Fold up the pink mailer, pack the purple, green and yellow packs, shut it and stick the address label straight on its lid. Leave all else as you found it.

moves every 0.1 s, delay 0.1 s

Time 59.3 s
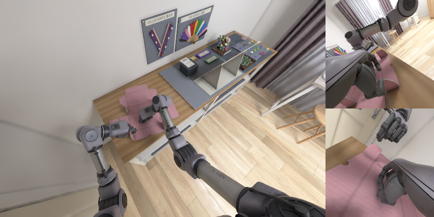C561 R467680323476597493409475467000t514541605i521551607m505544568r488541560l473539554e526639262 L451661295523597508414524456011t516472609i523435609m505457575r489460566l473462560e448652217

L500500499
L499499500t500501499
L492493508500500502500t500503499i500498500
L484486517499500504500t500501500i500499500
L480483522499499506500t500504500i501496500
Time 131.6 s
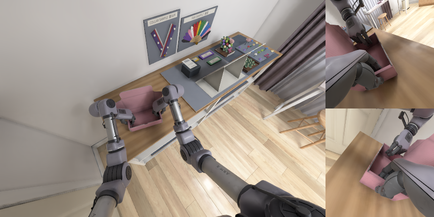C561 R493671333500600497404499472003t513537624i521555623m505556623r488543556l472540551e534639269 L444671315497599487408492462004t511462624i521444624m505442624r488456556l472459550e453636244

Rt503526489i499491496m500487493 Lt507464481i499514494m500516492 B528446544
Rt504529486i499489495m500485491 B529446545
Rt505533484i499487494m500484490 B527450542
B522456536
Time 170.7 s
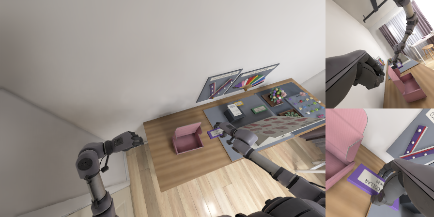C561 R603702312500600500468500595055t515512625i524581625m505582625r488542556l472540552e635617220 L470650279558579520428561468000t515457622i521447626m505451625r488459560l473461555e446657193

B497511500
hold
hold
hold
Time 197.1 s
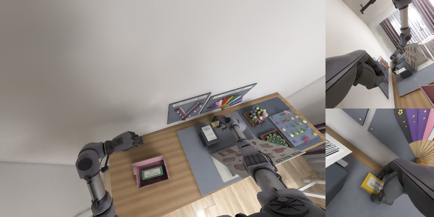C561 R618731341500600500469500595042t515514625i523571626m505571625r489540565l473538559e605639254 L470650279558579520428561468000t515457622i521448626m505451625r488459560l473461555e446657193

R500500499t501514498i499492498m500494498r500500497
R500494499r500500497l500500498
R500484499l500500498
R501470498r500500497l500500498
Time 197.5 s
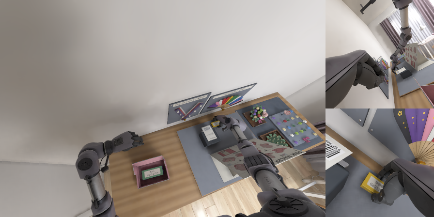C561 R618729341500600500469500595040t515516624i523570625m505571625r489540561l473538556e606639253 L470650279558579520428561468000t515457622i521448626m505451625r488459560l473461555e446657193

R501460497l500500498
R499458492r500501497l500501498
R495460486
R489468476r500501498l500501498
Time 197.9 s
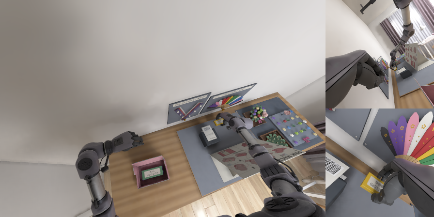C561 R618715339501600500469500595040t515516624i523570625m505571625r489540559l473538554e618634242 L470650279558579520428561468000t515457622i521448626m505451625r488459560l473461555e446657193

R483478468500499501500
R478487464
R477491462r500501499l500501499
R478493462
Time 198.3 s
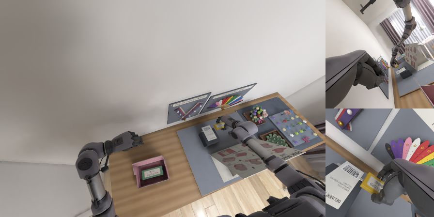C561 R610704324501600500468500595040t515516624i523570625m505571625r488541557l473539552e631623229 L470650279558579520428561468000t515457622i521448626m505451625r488459560l473461555e446657193

R480494464
R487497478
hold
hold
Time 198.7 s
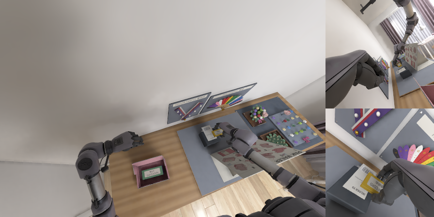C561 R604702312500600500468500595040t515516624i523570625m505571625r488542556l472540551e635617220 L470650279558579520428561468000t515457622i521448626m505451625r488459560l473461555e446657193

hold
hold
hold
B499503500
B497509500
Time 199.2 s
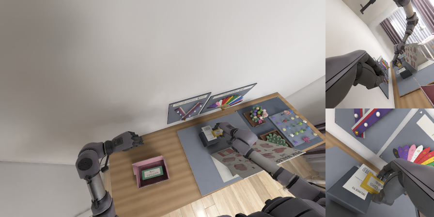C561 R603702312500600500468500595040t515516624i523570625m505571625r488542556l472540551e635617220 L470650279558579520428561468000t515457622i521448626m505451625r488459560l473461555e446657193

B493519500
B490529500
B487538500
B484546500
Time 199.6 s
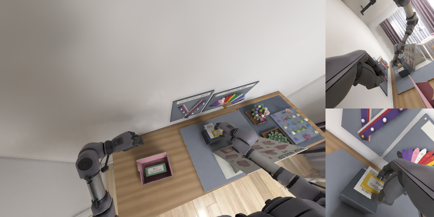C561 R604702312500600500468500595040t515516624i523570625m505571625r488542556l472540551e637617222 L470650279558579520428561468000t515457622i521448626m505451625r488459560l473461555e448657195

B481552500
B480557500
B479561500
B478563500
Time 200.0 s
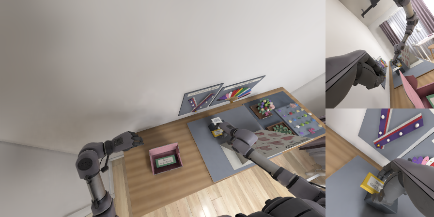C561 R604702312500600500468500595040t515516624i523570625m505571625r488542556l472540551e638617223 L470650279558579520428561468000t515457622i521448626m505451625r488459560l473461555e449657195

B478563500
B478563500
B479558501
B480554501
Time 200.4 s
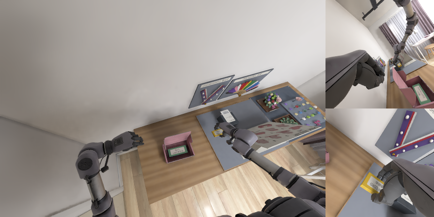C561 R603702312500600500468500595040t515516624i523570625m505571625r488542556l472540551e638617222 L470650279558579520428561468000t515457622i521448626m505451625r488459560l473461555e449657195

B482549500
B485542500
B489534500
B492525500
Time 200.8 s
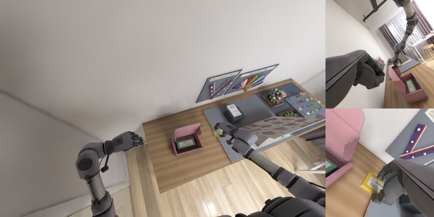C561 R603702312500600500468500595040t515516624i523570625m505571625r488542556l472540551e637617221 L470650279558579520428561468000t515457622i521448626m505451625r488459560l473461555e447657194

B495516500
hold
hold
hold
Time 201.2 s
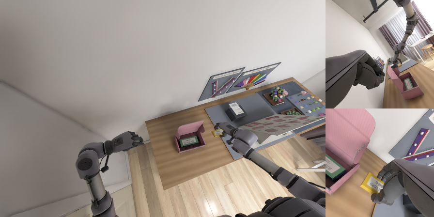C561 R603702312500600500468500595040t515516624i523570625m505571625r488542556l472540551e635617220 L470650279558579520428561468000t515457622i521448626m505451625r488459560l473461555e446657193

hold
hold
hold
R494506482500503500500
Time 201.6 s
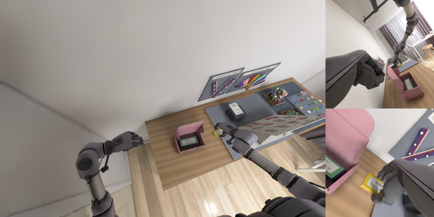C561 R603702312500600500468500595040t515516624i523570625m505571625r488542556l472540551e635617220 L470650279558579520428561468000t515457622i521448626m505451625r488459560l473461555e446657193

R486513466500505500500
R476517461500505500500
R469516470500503500500
R463515477
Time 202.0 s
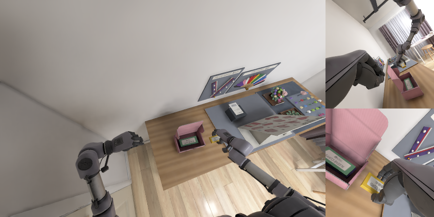C561 R596707300500600500474500596040t515516624i523570625m505571625r488542556l472540551e630622209 L470650279558579520428561468000t515457622i521448626m505451625r488459560l473461555e446657193

R459514483t502513498i499493499m500493498r500501500
R456510489
R455506494
R453505501
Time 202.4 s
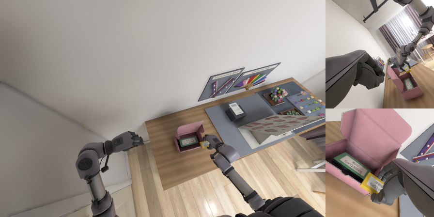C561 R579712293500600500474500597040t516515624i523570625m505570625r488543556l472540551e610638196 L470650279558579520428561468000t515457622i521448626m505451625r488459560l473461555e446657193

R454505509
R457506516
R460509519
R471521516
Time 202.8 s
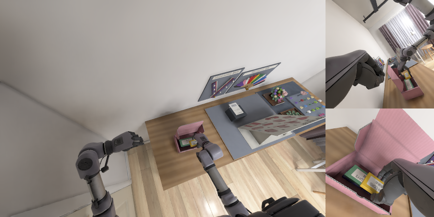C561 R559715297500600500474500597040t516515624i523570625m505570625r488543556l472540551e584650195 L470650279558579520428561468000t515457622i521448626m505451625r488459560l473461555e446657193

R485532509
R494528504
R498517501t500510499i500495499m500495498
Rt500503500i500498500m500498500
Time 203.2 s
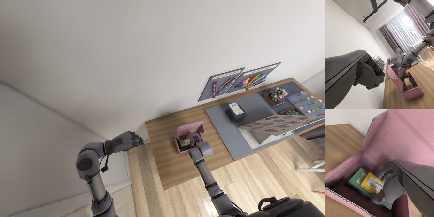C561 R552726301500600500474500597040t516515624i523570625m505570625r488543556l472540551e572654201 L470650279558579520428561468000t515457622i521448626m505451625r488459560l473461555e446657193

R501502499t500499500i500501500m500501500
hold
Ri500501500m500501500
Rt500499500i500501500m500501500
Rt500497500i500503500m500503500
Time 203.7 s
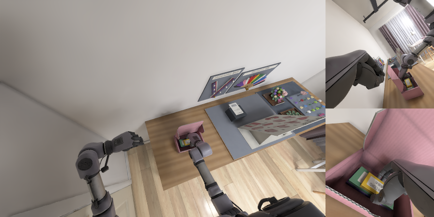C561 R553727301500600500474500597043t516513624i523572626m505572625r488543556l472540551e572654202 L470650279558579520428561468000t515457622i521448626m505451625r488459560l473461555e446657193

Rt500495500i501507500m500507500r500499503l500499502
Rt500498500i501507500m500507500r500499505l500499504
Rt499501500r500499505l500499504
R501497500t499503500r500499505l500499505
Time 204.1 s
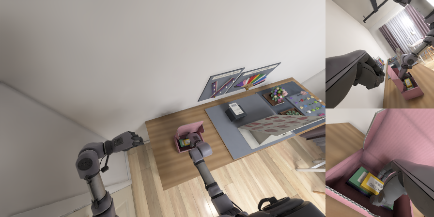C561 R553727301500600500474500597053t516510625i523578626m505578625r488542559l473539553e572654202 L470650279558579520428561468000t515457622i521448626m505451625r488459560l473461555e446657193

R504480496500501500500t500504500r500499504l500499504
R510465491r500498504l500499503
R524470482
R537481477l500500501
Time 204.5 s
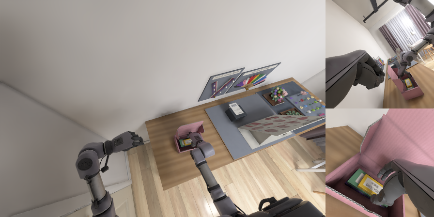C561 R555719299500600500475500597051t515513625i523580626m505580625r489541564l473538558e575653198 L470650279558579520428561468000t515457622i521448626m505451625r488459560l473461555e446657193

R546490483
R550492494i500499500
R550490506t500501500m500499500
R546487512499499500500t500502500i500498500m500498500
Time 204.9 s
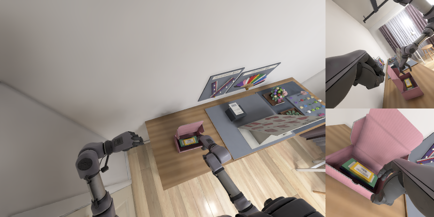C561 R570713292500600500475500597051t515514625i523580626m505580625r489540566l473538559e600643194 L470650279558579520428561468000t515457622i521448626m505451625r488459560l473461555e446657193

R535481519498499499500m500499500
R522476523497498499500t500506499i500497499m500497499r500501499l500500499
R512474525497498499500t500502500i500497500m500497500r500500501l500499500
R508474525497498499500t500504500i500495500m500495500r500500501 Li500503499
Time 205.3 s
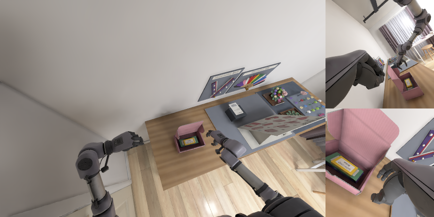C561 R588705300500600497473503596046t515516624i523577625m505578625r489540565l473538559e624629206 L470650279558579520428561468000t515457622i521448626m505451625r488459560l473461555e446657193

R504475525497498499500t500504500i500496500r500500501l500500501
R505475524497498499500i500495500m500495500
R505474525497498499500t499504500i500495500m500495500
R505475523497498499500t499503500
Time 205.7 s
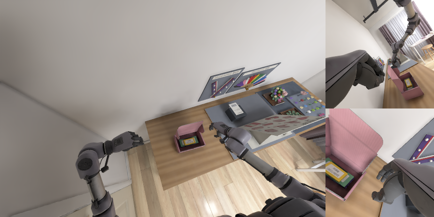C561 R591694310502600493470507595036t516521624i523572625m505573625r489540566l473537560e633620221 L470650279558579520428561468000t515457622i521448626m505451625r488459560l473461555e446657193

R502485514t499500500i500499500m500501500
R501495504t500504499i500497499m500498499r500500499l500500499
Rt501500500i500499500m500499500r500500499
Rt501501500m500499500r500500499
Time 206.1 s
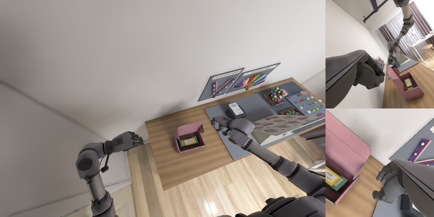C561 R592687316503599490469510594030t515524624i522569625m505570625r489540566l473538560e637613229 L470650279558579520428561468000t515457622i521448626m505451625r488459560l473461555e446657193

Rt501504500i500498500m500499500r500500499l500500499
Rt500510498i500495499m500496499r500500497l500500497
R500500501t500499500i500501500m500500501r500500501l500500501
R500501501t499497501m500501501
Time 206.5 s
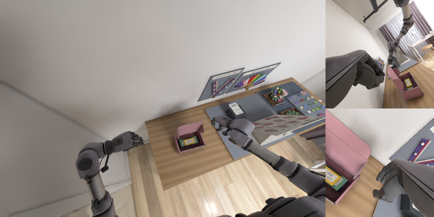C561 R593687316503599490469510594026t516527624i522567625m505568625r489540565l473538559e637613229 L470650279558579520428561468000t515457622i521448626m505451625r488459560l473461555e446657193

hold
hold
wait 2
R500500500 B496498500
B487495500
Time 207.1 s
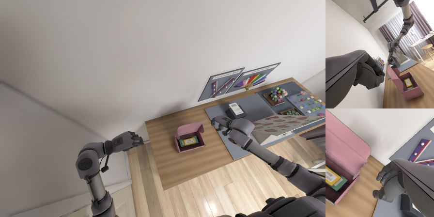C561 R593687317503599490469510594028t515525625i522568625m505568626r489540566l473538560e637614229 L470650279558579520428561468000t515457622i521448626m505451625r488459560l473461555e446657193

B477491500
B469488499
B461485499
B453482499
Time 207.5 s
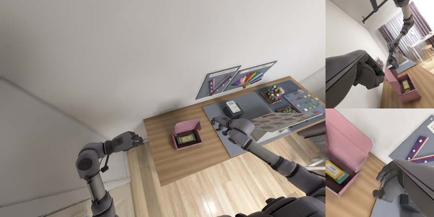C561 R592687317503599490469510594028t515525625i522568625m505568626r489540566l473538560e637614229 L470650279558579520428561468000t515457622i521448626m505451625r488459560l473461555e446657193

B447480500
B444478500
B441477499
B438477499
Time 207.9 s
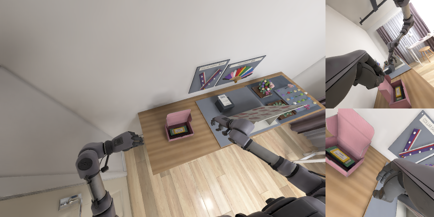C561 R592687317503599490469510594028t515525625i522568625m505568626r489540566l473538560e637614229 L470650279558579520428561468000t515457622i521448626m505451625r488459560l473461555e446657193

B436476499
B437476499
B439476499
B441477499
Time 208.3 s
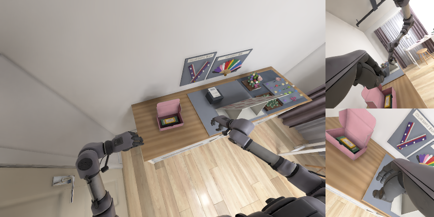C561 R593687317503599490469510594028t515525625i522568625m505568626r489540566l473538560e637614229 L470650279558579520428561468000t515457622i521448626m505451625r488459560l473461555e446657193

B447480499
B452482499
B459484500
B467487500
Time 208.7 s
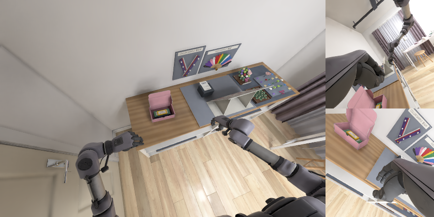C561 R593687317503599490469510594028t515525625i522568625m505568626r489540566l473538560e637614229 L470650279558579520428561468000t515457622i521448626m505451625r488459560l473461555e446657193

B475491500
B484494500
B492497500
hold
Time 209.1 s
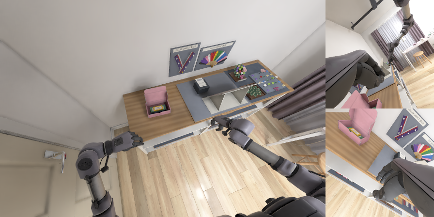C561 R593687317503599490469510594028t515525625i522568625m505568626r489540566l473538560e637614229 L470650279558579520428561468000t515457622i521448626m505451625r488459560l473461555e446657193

hold
hold
hold
R492491519501500502500 L498500512496496498500
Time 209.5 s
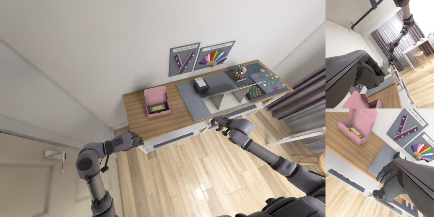C561 R593687317503599490469510594028t515525625i522568625m505568626r489540566l473538560e637614229 L470650279558579520428561468000t515457622i521448626m505451625r488459560l473461555e446657193

R484481539502500505500 L495501525492491496500t500501500i500501499m500499500r500501501l500501501
R480476549503500506500 L493501532490489495500t499506501i500496500m500495501r500501503l500501503
R481478545503500506500 L494501529490490495500t499507501m500494501r500501505l500501504
R479477545504500506500 L495501529490489495500t499510501i501493500m500492501r500501505
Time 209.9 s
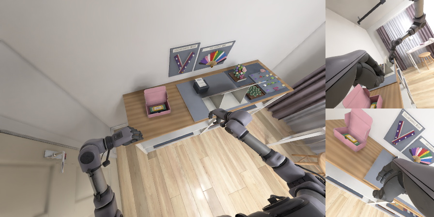C561 R587681330497600493468506595028t515525625i522568625m505568626r489540566l473538560e629624236 L468650288560578519435561455000t515459622i521447626m505449625r489459561l473462556e447656199

R477475544504500506500 L494501529491489495500t500505501i500497500m500496500
R474475540503499506500 L495501528491489495500t500505501i500495500m500494500r500500501l500500501
R470473538503499506500 L494501529491489496500t501502501m500497500
R468472534503500505500 L494501529491490496500t501504500i501494500m500494500
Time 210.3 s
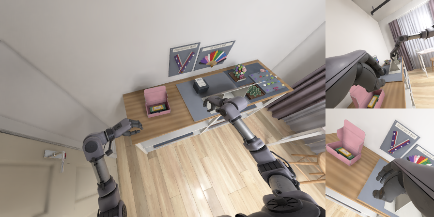C561 R578672347489599497468499595028t515525625i522568625m505568626r489540566l473538560e614635250 L466651298563576517446558439010t514467624i521442626m505443626r489460566l473462559e449655207

R466471531503500505500 L494501529490489495500t500501500i500498500m500498500
R463471528504500506500 L494501529490489495500t500503500i500496500m500496500
R463470526504499506500 L495501529491489495500t500501500i500499500m500498500
R462471523503499506500 L495501529491489496500t500504500i500496500m500495500
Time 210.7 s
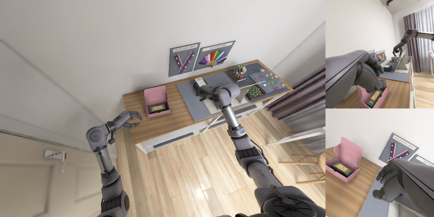C561 R561658363479598502467492594028t515525625i522568625m505568626r489540566l473538560e596639264 L464651313567573516464551422018t515470624i522437626m505437626r489460566l473462560e451652216

R461471521503499505500 L495501528491489496500t500501501i500499500m500499500
R459469521503499506500 L494501529490489495500t500504501i500496500m500496500
R461470521503499506500 L494501528491490496500t500501500i500499500m500499500
R461471521503499505500 L495501528491490496500t500504500i500496500m500496500
